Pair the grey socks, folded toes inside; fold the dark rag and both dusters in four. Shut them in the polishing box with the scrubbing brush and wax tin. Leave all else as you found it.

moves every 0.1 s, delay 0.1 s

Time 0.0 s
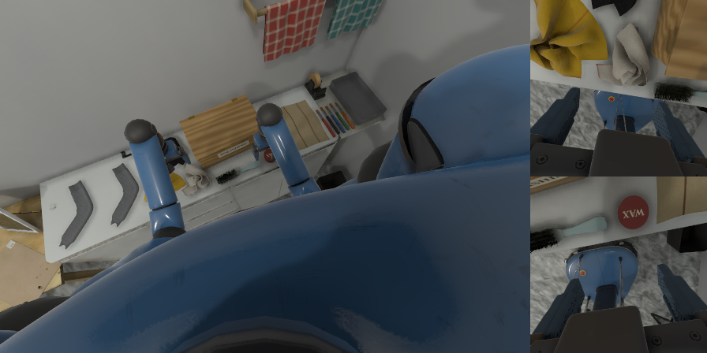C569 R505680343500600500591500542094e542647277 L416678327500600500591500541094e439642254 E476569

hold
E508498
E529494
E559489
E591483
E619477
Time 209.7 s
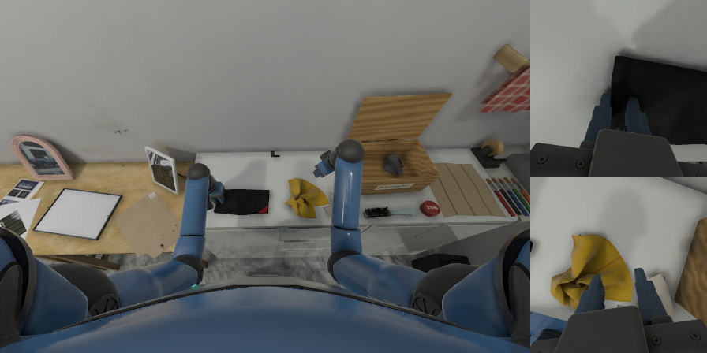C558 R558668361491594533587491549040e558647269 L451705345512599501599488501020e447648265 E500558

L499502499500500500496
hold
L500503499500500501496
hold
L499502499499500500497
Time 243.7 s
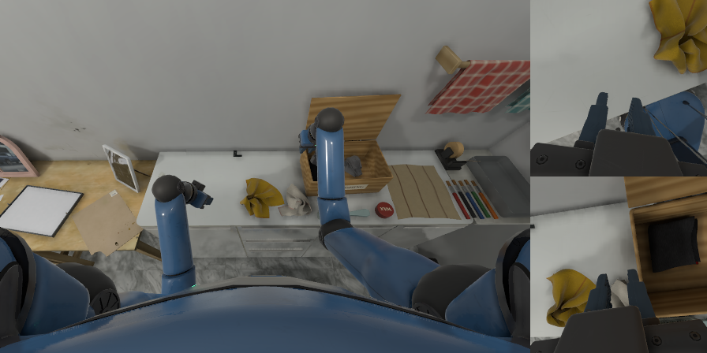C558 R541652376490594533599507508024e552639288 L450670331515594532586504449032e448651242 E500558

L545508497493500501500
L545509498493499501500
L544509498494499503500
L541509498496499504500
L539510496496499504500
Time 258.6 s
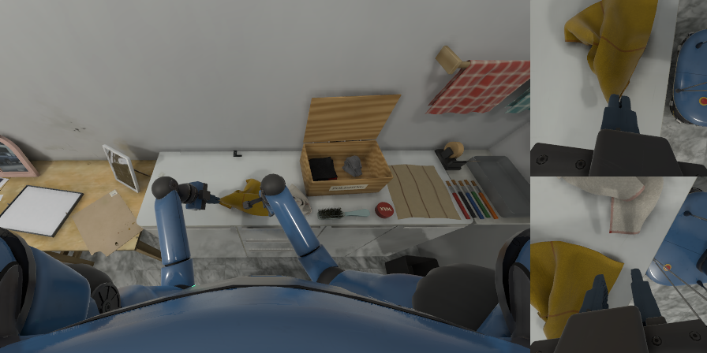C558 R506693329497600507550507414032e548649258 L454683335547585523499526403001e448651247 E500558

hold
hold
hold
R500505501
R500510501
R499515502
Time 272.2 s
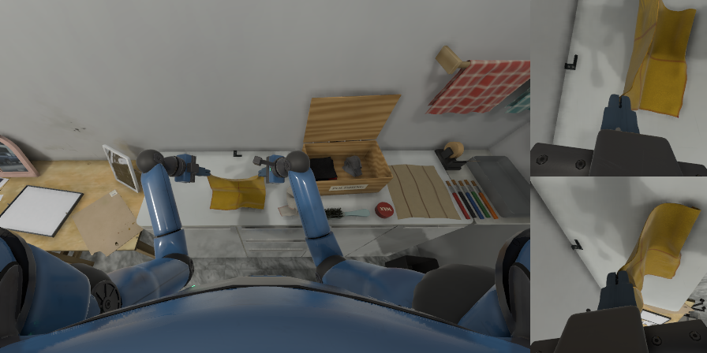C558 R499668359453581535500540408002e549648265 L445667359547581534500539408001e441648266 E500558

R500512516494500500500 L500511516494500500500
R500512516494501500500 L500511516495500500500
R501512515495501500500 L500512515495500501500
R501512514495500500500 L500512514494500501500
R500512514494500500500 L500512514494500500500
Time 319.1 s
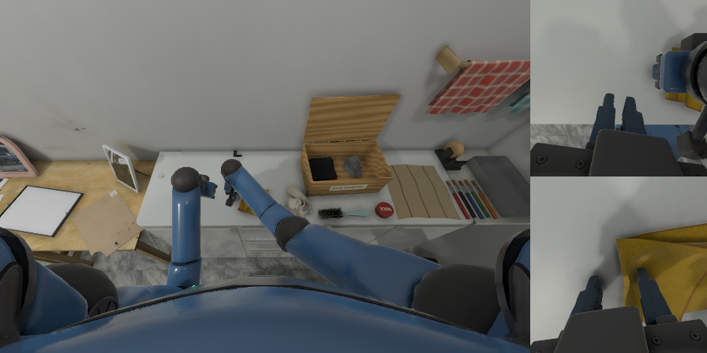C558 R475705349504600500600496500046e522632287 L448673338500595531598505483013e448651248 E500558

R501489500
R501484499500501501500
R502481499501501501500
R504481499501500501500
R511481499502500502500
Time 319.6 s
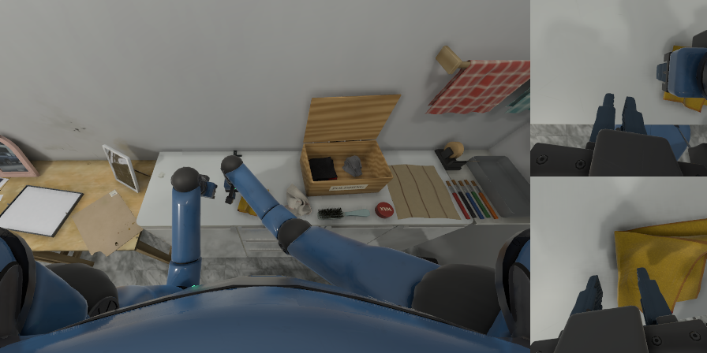C558 R476698348503600501600497499046e523634285 L448673338500595531598505483013e449651248 E500558

R518482499503500503500
R522485498502500503500
R523486497502500503500
R524487497502500503500
R523488497502500502500
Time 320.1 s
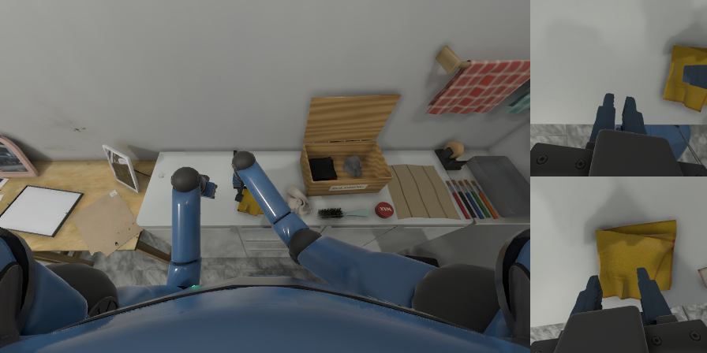C558 R485689348497600505600503499046e532640279 L448673338500595531598505483013e448651248 E500558

R518491498
R513494499501500501500
R506497500
R502499500
hold
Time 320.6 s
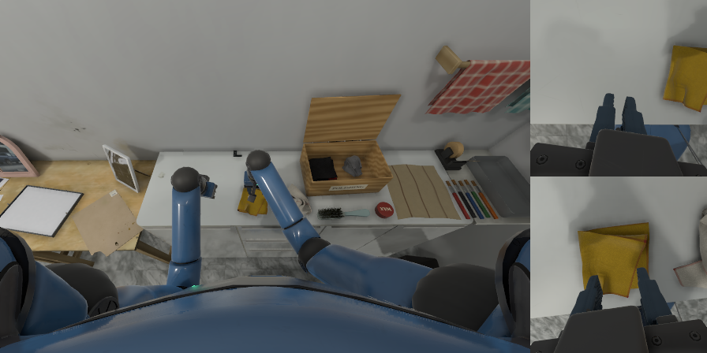C558 R493684347494600508600506499046e537643275 L448673338500595531598505483013e448651248 E500558

hold
R501503499499502499493
R502507498499505499500
R503511497498509499500
R504515497497512499500
R505515497497513499494
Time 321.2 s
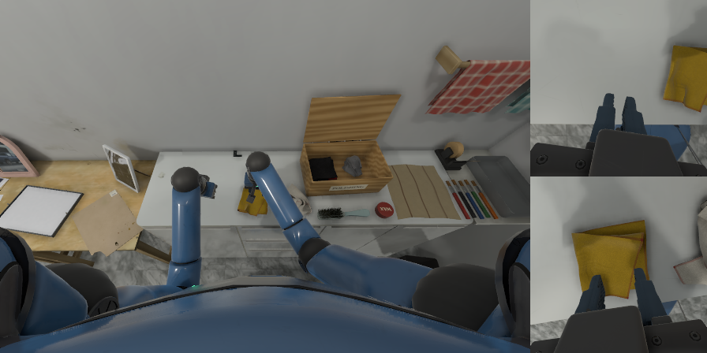C558 R494687346496600506600504491039e537643275 L448673338500595531598505483013e448651248 E500558

R504514496498513499500
R504513497498513499500
R503512497497512499500
R502511498497511499500
R501512499498509499500
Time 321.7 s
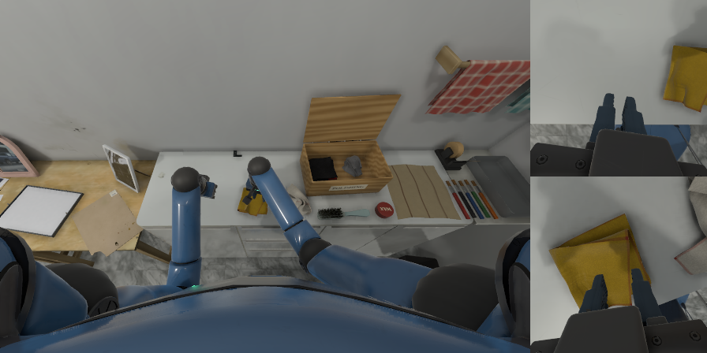C558 R497695344499600501594501467033e538643275 L448673338500595531598505483013e448651248 E500558

R500513500
R500513500
R500511499
R500508499
hold
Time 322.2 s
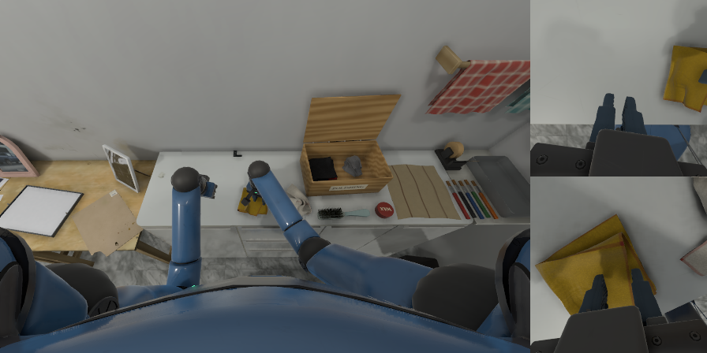C558 R497702344500600499592500460033e538643276 L448673338500595531598505483013e448651248 E500558

hold
hold
R500501500
R500503501
R500504501
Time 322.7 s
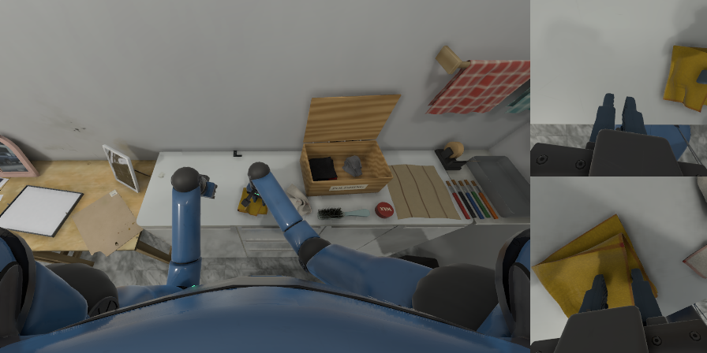C558 R497703344500600499592500460033e538643275 L448673338500595531598505483013e448651248 E500558

R500504500
R500504500501501499500
R500504500
R500504500500500500500
R500500500
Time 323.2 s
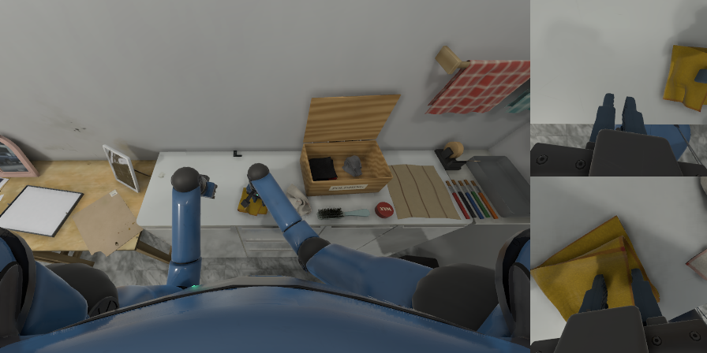C558 R497705345501600500591500459033e537643276 L448673339500595531598506483013e448651248 E500558

hold
hold
hold
hold
hold
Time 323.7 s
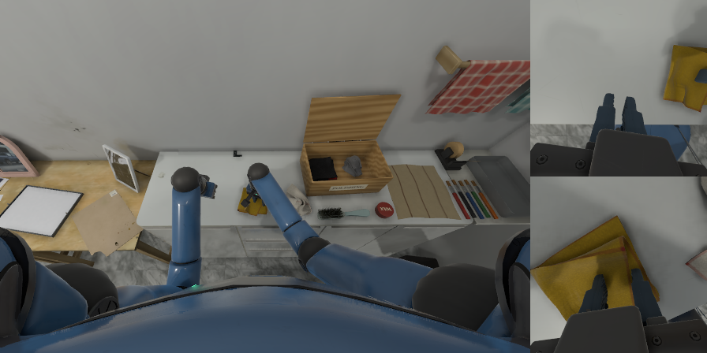C558 R497705344501600500591500459033e537643276 L448673338500595531598505483013e448651248 E500558

hold
hold
R500501499
hold
hold
hold
R500502500
hold
hold
R500502500500500500493
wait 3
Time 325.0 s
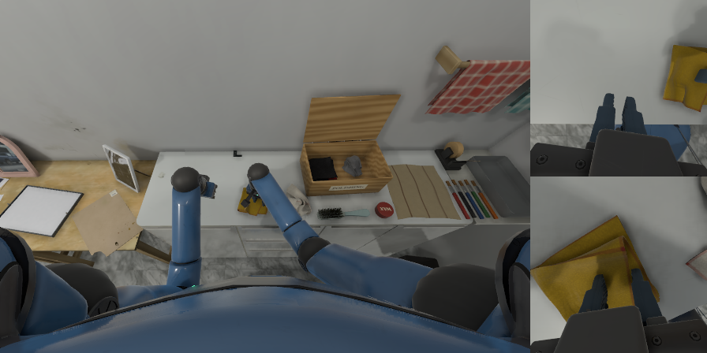C558 R497705345501600500591500459033e537643276 L448673339500595531598505483013e448651248 E500558

R500502499500500500493
hold
R500502500500500500493
hold
R500502500499500500495
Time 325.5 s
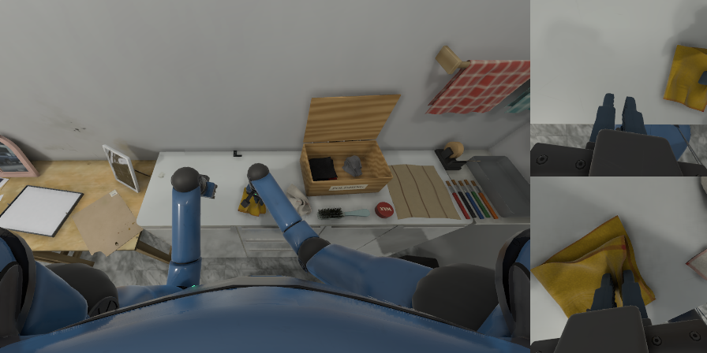C558 R497705344501600500591500459013e537643276 L448673339500595531598505483013e448651248 E500558

hold
R501502500500500500497
hold
hold
hold
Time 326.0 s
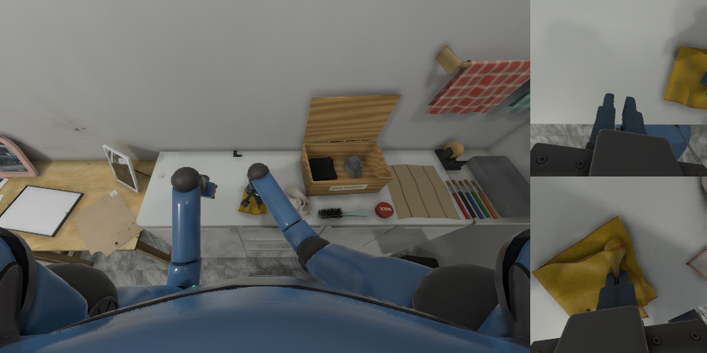C558 R497705345501600500591499459004e537643276 L448673339500595531598505483013e449651248 E500558

R500500500500499500497
R501499500500498501500
R501498500500495501500
R501497501500493501500
R501497502500491501500
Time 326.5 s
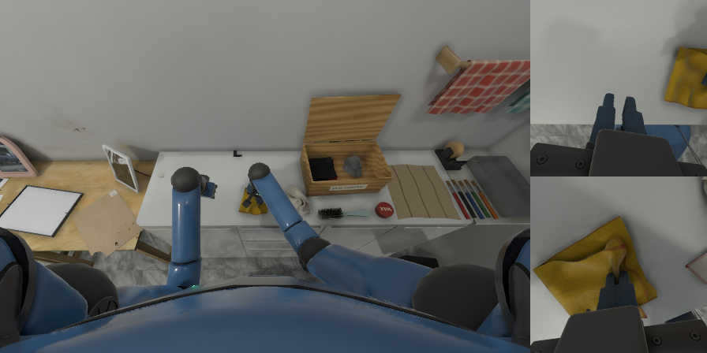C558 R497704344499600500593501465003e538643275 L448673338500595531598505483013e448651248 E500558

R502498502500490501500
R502499502500489502500
R502500503500489502500
R502500503500490502500
R502499503501490502500
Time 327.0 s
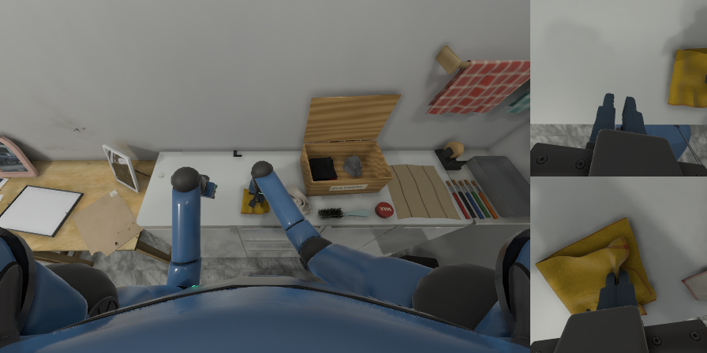C558 R498704346496600500598504483003e538643276 L448673338500595531598505483013e448651248 E500558

R502500503501492501500
R502500502500494501500
hold
hold
hold
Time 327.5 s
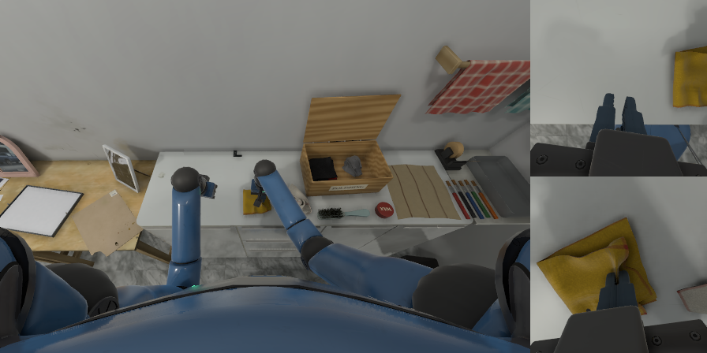C558 R499703347494600500600506494003e539643276 L448673338500595531598505483013e448651248 E500558

R502499500500500499533
R504498500
R505498501
R506498500501499500500
R506498500
R505498500500498501500
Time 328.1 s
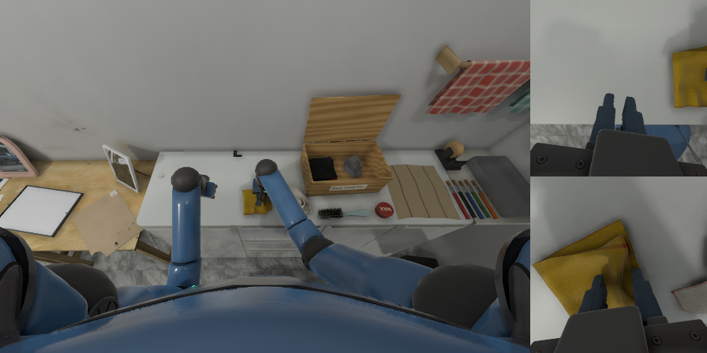C558 R501703347495600500600505494036e540643276 L448673338500595531598505483013e449651248 E500558

R504498501500498501500
R504498500500498501500
R503499500
hold
hold
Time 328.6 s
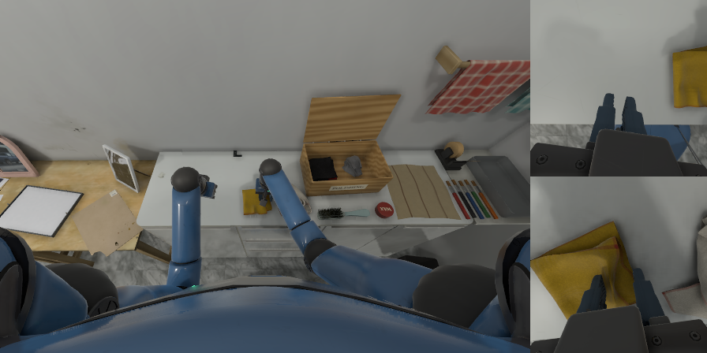C558 R503702347493600500600507497036e541644275 L448673338500595531598505483013e448651248 E500558

hold
R500495500500498500500
R501490501501495500500
R502486501501493501500
R502485501500491501500
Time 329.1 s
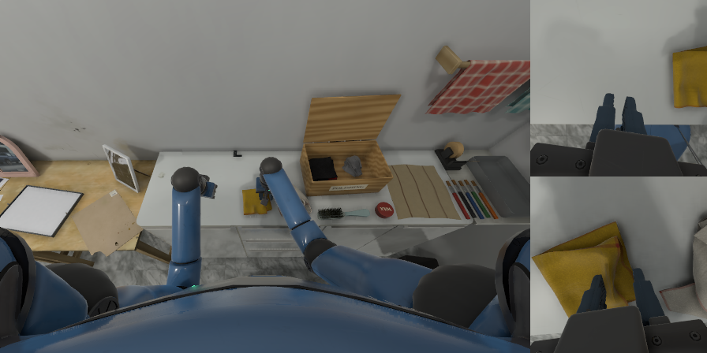C558 R503699348493600501600507503036e541644275 L448673338500595531598505483013e449651248 E500558

R502486501500492501500
R501489501500494501500
R501494500
hold
R500500500
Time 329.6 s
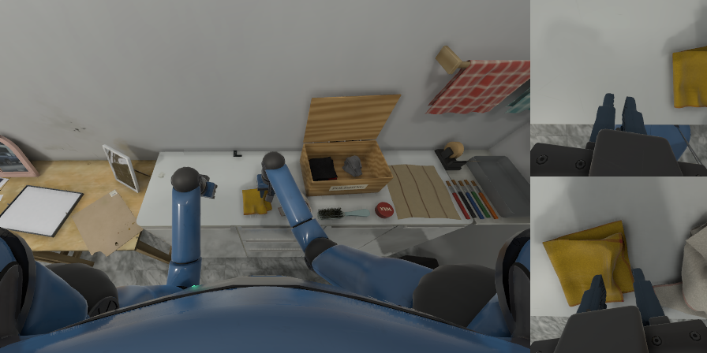C558 R504694348491600500599509513036e542644275 L448673338500595531598505483013e448651248 E500558

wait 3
B500504500
B500514500
B500525500
B500529500
B500523500
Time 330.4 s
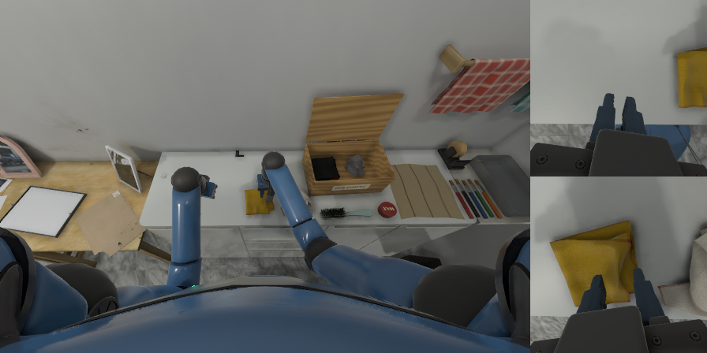C558 R503694348491600500599509513036e540644276 L447673338499595531598506483013e446651248 E500558

hold
hold
hold
hold
hold
